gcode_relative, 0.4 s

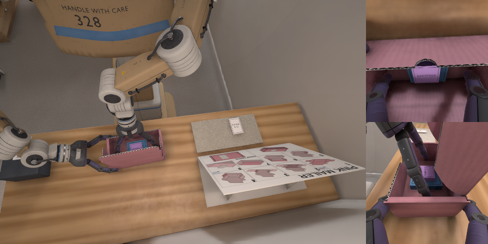R 426 -84 40, 0 85 -53, 100 0 1, 110, tips 0 -64 147, 0 63 148. L 420 3 38, 41 2 -91, -5 100 0, 126, tips 0 76 146, 0 -73 147. Base. Camera 618 104 754, -37 13 -92, 16 98 7

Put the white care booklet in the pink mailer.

T1 G91 G1 X0.0 Y0.0 Z0.0 A0.0 B0.0 C0.0 S95.7
T2 G91 G1 X-29.2 Y32.7 Z59.3 A0.0 B0.0 C0.0 S96.3
T2 M100 (thumb) 0.0 -12.0 0.0
T2 M100 (index) 0.0 14.3 0.0
